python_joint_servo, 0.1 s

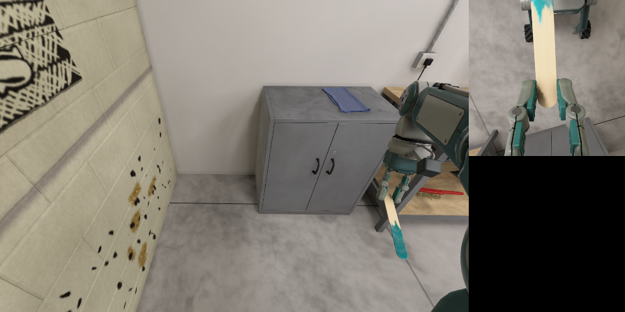R joints 8 10 94 -3 98 -7, 398 -64 246, -37 0 -93, 1 100 0, 17. Base. Camera 22 179 612, 73 21 -65, 28 -96 0
arm.servo_j([0.144, 0.174, 1.635, -0.052, 1.711, -0.129])
arm.gripper.move(0.017)
base.move(0.000, 0.000, 0.000)

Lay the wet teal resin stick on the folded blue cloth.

arm.servo_j([0.143, 0.174, 1.635, -0.052, 1.711, -0.128])
arm.gripper.move(0.009)
base.move(0.054, -0.028, 0.019)
